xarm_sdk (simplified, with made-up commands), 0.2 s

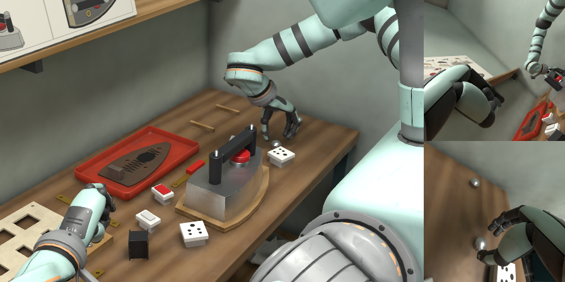R 481 -427 34, 0 1 -100, -55 -83 0, 36, tips 13 15 104, 20 64 105, 6 64 105. L 451 131 166, 33 -78 -53, -20 49 -85, 0, tips 18 -37 67, 15 -39 104, 5 -37 62. Base. Camera -43 596 650, 50 -72 -49, -82 -58 3
right.set_servo_cartesian([480.6, -427.3, 34.2, -179.8, 0.4, -33.4])
right.set_gripper_position(383)
right.move_thumb(12.8, 14.7, 104.3)
right.move_index(20.4, 63.7, 105.3)
right.move_middle(5.6, 63.6, 105.2)
left.set_servo_cartesian([450.5, 130.7, 166.4, -121.8, 0.2, -157.0])
left.set_gripper_position(0)
left.move_thumb(17.9, -36.8, 67.5)
left.move_index(14.9, -38.5, 104.1)
left.move_middle(5.2, -36.7, 62.5)
base.move(0.0, 0.0, 0.0)

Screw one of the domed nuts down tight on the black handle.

right.set_servo_cartesian([480.7, -427.7, 30.5, -179.7, 0.4, -33.4])
right.set_gripper_position(386)
right.move_thumb(12.9, 14.5, 104.3)
right.move_middle(5.5, 64.1, 105.1)
left.set_servo_cartesian([450.6, 130.6, 166.2, -121.8, 0.1, -157.0])
left.move_thumb(17.8, -37.0, 67.4)
left.move_index(14.9, -39.3, 104.6)
left.move_middle(5.4, -36.2, 62.3)
